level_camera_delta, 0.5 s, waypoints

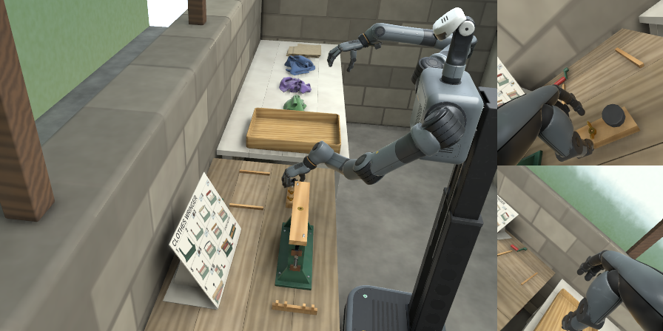R 434 718 2012, -28 96 0, -96 -28 1, 74, tips 17 1 124, 28 92 125, 6 92 125, -17 91 121. L 219 1152 1662, -2 100 0, 100 2 3, 27, tips 17 -16 123, 26 -76 125, 6 -43 74, -13 -40 67. Base. Camera 1225, 1 53 85, 100 -2 0

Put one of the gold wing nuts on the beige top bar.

R500500500500500500499t500500500i500500500m500501500r500500500 L500520502501501500501t500500500i499500500m500500499r500500500 B500500500
